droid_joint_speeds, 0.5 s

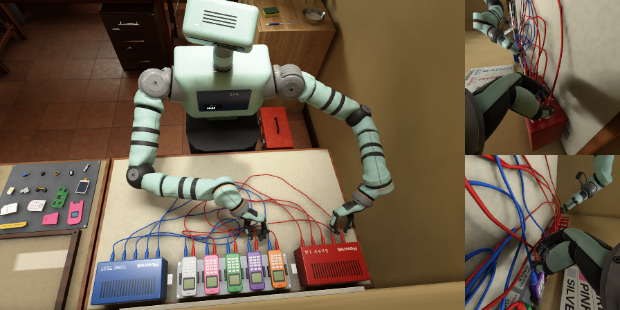R joints 70 27 -57 97 54 -63 -5, 562 78 50, 68 0 -73, 1 100 1, 17, tips 13 25 105, 20 54 105, 5 54 105. L joints 27 70 -11 93 123 -62 -85, 563 371 50, 68 0 -73, 1 100 0, 17, tips 13 -25 104, 20 -55 106, 5 -54 105. Torso joints 201. Base. Camera 740 -46 892, -51 8 -86, 9 100 4

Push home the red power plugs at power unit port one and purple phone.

[0.00, -0.01, -0.01, -0.01, -0.01, -0.01, -0.01, 1.00, 0.000, 0.015, 0.000, 0.000, -0.010, 0.001, 0.000, -0.015, 0.000, -0.01, -0.02, 0.00, -0.01, -0.02, 0.01, -0.02, 0.99, 0.000, -0.009, 0.000, -0.002, 0.013, 0.000, 0.000, 0.015, 0.000, 0.000, 0.000, 0.000, 0.000]
